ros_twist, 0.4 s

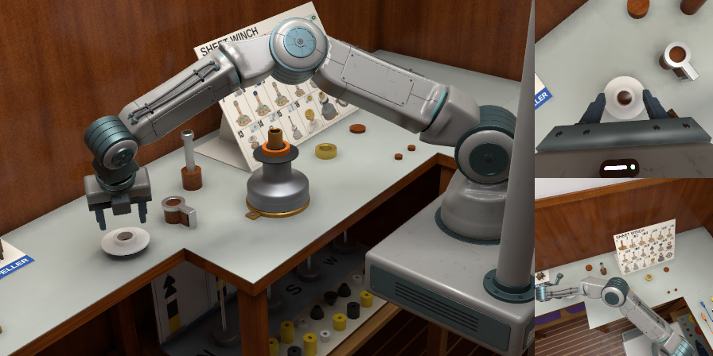R 556 451 66, 35 -22 -91, -54 -84 0, 63. Base. Camera -462 1132 806, 60 -64 -49, -74 -67 -4

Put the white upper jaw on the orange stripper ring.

twist: {linear: {x: 0.003, y: 0.000, z: -0.051}, angular: {x: 0.00, y: 0.00, z: 0.00}}
gripper: {position: 0.063}
cmd_vel: {linear: {x: 0.000, y: 0.000}, angular: {z: 0.000}}
